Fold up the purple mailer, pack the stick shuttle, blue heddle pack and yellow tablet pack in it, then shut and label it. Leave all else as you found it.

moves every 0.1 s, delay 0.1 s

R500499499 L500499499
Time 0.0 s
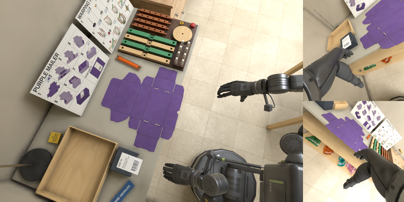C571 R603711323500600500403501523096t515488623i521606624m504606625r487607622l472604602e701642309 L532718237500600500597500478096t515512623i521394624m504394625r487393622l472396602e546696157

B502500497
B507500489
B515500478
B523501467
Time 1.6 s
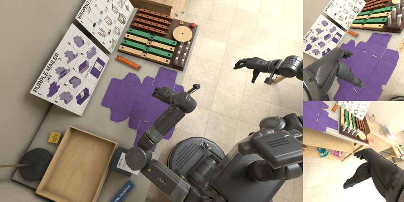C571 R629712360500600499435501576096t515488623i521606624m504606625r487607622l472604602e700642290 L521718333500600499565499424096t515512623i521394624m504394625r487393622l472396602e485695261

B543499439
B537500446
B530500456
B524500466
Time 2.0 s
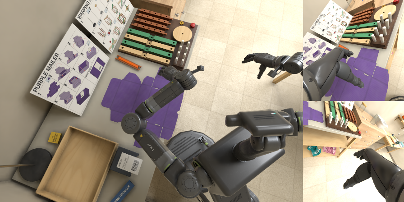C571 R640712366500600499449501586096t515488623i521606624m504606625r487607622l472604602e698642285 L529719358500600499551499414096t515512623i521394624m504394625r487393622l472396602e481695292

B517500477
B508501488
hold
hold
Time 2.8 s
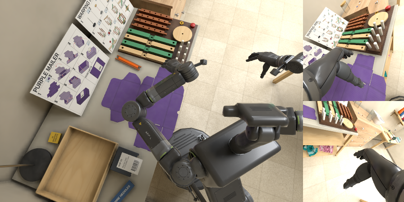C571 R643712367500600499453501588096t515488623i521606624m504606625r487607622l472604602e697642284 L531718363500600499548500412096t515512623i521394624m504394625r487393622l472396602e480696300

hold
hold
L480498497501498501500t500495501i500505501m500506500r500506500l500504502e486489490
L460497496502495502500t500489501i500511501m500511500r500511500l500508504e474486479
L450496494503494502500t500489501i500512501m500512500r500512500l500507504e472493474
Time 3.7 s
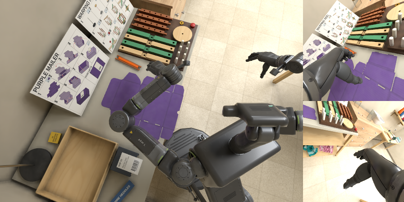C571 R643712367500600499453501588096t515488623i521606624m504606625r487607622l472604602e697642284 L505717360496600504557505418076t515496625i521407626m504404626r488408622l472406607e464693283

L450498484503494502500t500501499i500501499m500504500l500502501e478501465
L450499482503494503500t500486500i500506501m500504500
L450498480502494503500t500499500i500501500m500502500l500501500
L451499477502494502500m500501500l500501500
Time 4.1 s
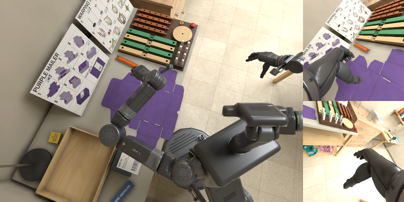C571 R643711367500600499453501588096t515488623i521606624m504606625r487607622l472604602e697642284 L483717353492599507564511424065t515491625i521412626m504409625r488409622l472407608e455693268

L453499475502494502500
L455500473502494502500e488499459
L456500471503494502500e490501457
L458500469503494502500
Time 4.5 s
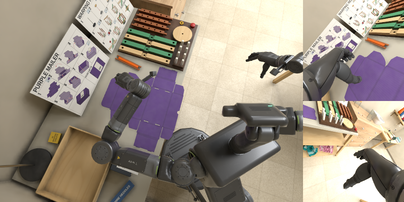C571 R643711367500600499453501588096t515488623i521606624m504606625r487607622l472604602e697642284 L463717342488599509570515430071t515496625i521410625m504410625r488409622l473411609e450694250

L460500469502494502500
L463500468502494503500
L466501467502494503500
L468501467502494502500
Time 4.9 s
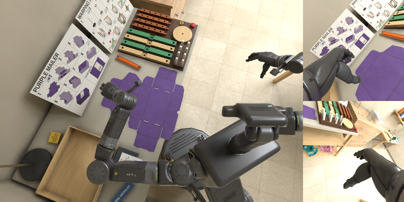C571 R643711367500600500453500588096t515488623i521606624m504606625r487607622l472604602e697642284 L446717328484598512575520437071t515496625i521410625m504410625r488409622l473412609e449694231

L470501467502494502500
L473501466502494502500
L475500466502494502500
L478501467502494502500
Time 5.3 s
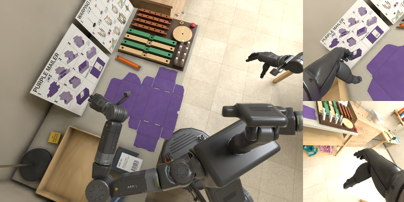C571 R643711367500600500453500588096t515488623i521606624m504606625r487607622l472604602e697642284 L433717314480597513580524445071t515496625i521410625m504410625r488409622l473412609e451691214

L478501468502494502500
L470502470500493499500
L460503472499492495500
L454504472498492494500
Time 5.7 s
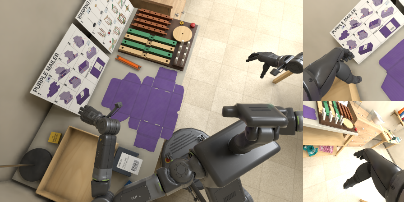C571 R643711367500600500453500588096t515488623i521606624m504606625r487607622l472604602e697642284 L422718300478597513585525453071t515496625i521410625m504410625r488409622l473412609e455688203

L453503471497492494500
L454503471497492494500
L453503472498491494500
L453504474498491494500
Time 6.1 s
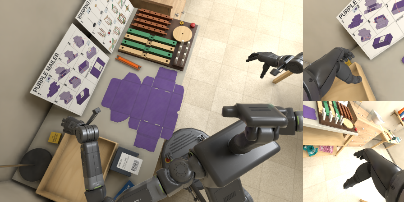C571 R643711367500600500453500588096t515488623i521606624m504606625r487607622l472604602e697642284 L402720287487599507592515463071t515496625i521410625m504410625r488409622l473412609e456687200

L452506476497491494500
L450509482497492495500
L449512488498492495500e489508529
L450514495498492495500e487509541
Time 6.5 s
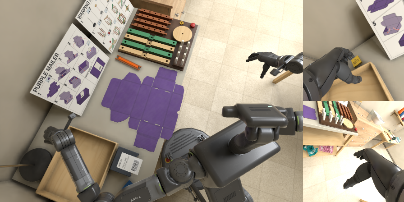C571 R643711367500600500453500588096t515488623i521606624m504606625r487607622l472604602e697642284 L381724277496600503597505475071t515496625i521410625m504410625r488409622l473412609e453690209

L453514500498492496500e488507548
L470512502498495497500
L489504502
L499498501
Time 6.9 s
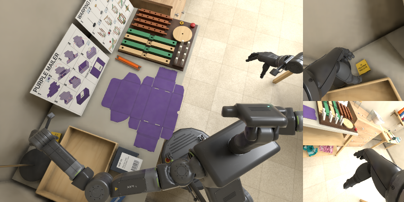C571 R642711367500600500453501588096t515488623i521606624m504606625r487607622l472604602e697642284 L365730276503600500599497483072t515496625i521410625m504410625r488409622l473412609e449692224

hold
L501499500t500501500i500499500r500499500l499496499
L498508501
L494520501
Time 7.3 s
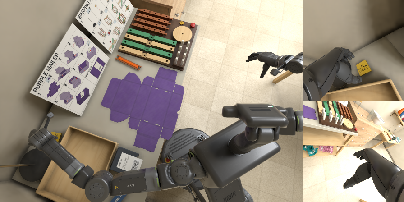C571 R642711367500600500453500588096t515488623i521606624m504606625r487607622l472604602e697642284 L365730276502600500599498483072t515497625i521410625m504410625r488409622l473410609e449692224

L494533501
L497541501
L500535501499501501500
L501522500
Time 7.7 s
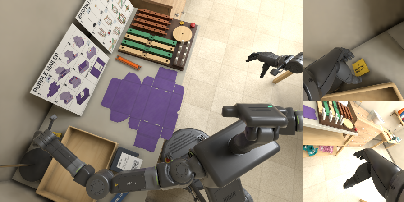C571 R642711367500600500453501588096t515488623i521606624m504606625r487607622l472604602e697642284 L363745276502600500599498483073t515497625i521409625m504410625r488408622l472408608e449697225

L501509500
hold
hold
Lt500499500i500503500m500502500r500502500l500502501
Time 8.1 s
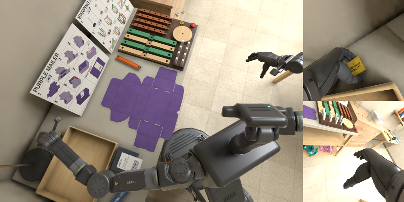C571 R642711367500600500453500588096t515488623i521606624m504606625r487607622l472604602e697642284 L363749276501600499598499483073t515497625i521409625m504410625r488408622l472408608e450697225

Lt500493500i500508500m500507500r500507500l500507501
Lt500489500i500513500m500512500r500512500l500512501
Lt500489500i500511500m500512500r500512500l500511500
Lt500491500i500505500m500505500r500505500l500504500
Lt500498500i500501500m500499500r500505500l500503500
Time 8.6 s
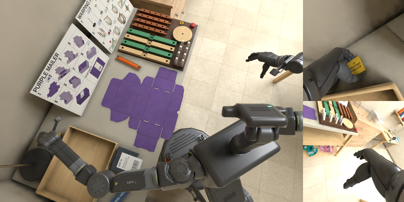C571 R642711367500600500453500588096t515488623i521606624m504606625r487607622l472604602e697642284 L363749276501600499598499483055t515490625i521420625m504420626r488420622l472421609e450697225

Lt500489499i500504500m500501499r500501500
Lt501480498i500509499m500504499r500502500
Lt501478497i500511499m500506499r500502499
Lt500477496i500513498m500508498l500501500
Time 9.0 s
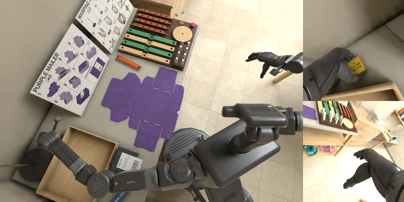C571 R642711367500600500453500588096t515488623i521606624m504606625r487607622l472604602e697642284 L363749276501600499598499483054t516488625i521420625m504420625r487420622l472423609e450697225

Li500514498l500502500
hold
Lm500507499
hold
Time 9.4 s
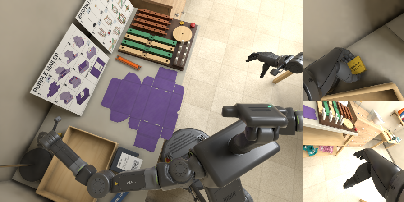C571 R642711367500600500453500588096t515488623i521606624m504606625r487607622l472604602e697642284 L363749276501600499598499483053t516488624i521420625m504420625r487420621l472425609e450697225

hold
hold
L501498501
hold
L501498501
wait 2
L501487500t500473495i499516498m500509499r501503500
L501473500t501462490i499522496m500512498r501505500
L501459500t502460489
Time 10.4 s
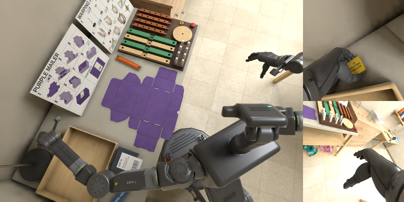C571 R642711367500600500453501588096t515488623i521606624m504606625r487607622l472604602e697642284 L363745276501600499598499483053t515488624i521421625m504420626r488420621l472425609e449696224

L503451500i499523495m501513497l500502500
L511451497t502462490
L522458493t501465491i500521496m501512497
L535473487t501469493i500518497m500511498r500504499
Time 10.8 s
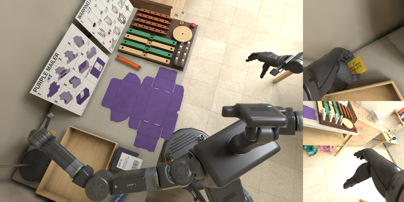C571 R642711367500600500453501588096t515488623i521606624m504606625r487607622l472604602e697642284 L366726275501600499598499483052t515487625i520421625m504420626r488420622l472426609e450691220

L546489483500502500500t500473495i500516498m500510498
L551498481500503499500t500476496i500515498m500509498r500503500
L552500481500503499500t500477496i500514498m500508498
L551500482500503499500t500478497i500513498e523486455
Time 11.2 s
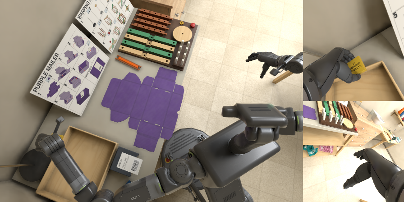C571 R642711367500600500453500588096t515488623i521606624m504606625r487607622l472604602e697642284 L385721268500600499598500480053t515488625i521421626m504420626r488420622l472426609e457686199

L551501482500504498500t500477496i499514498e525487459
L551501482500504498500t500473495i499516497m501509498e526489463
L551501482500504498500t501469493i499517497m501510498r500504499
L551502482500503499500t501467493i500518497
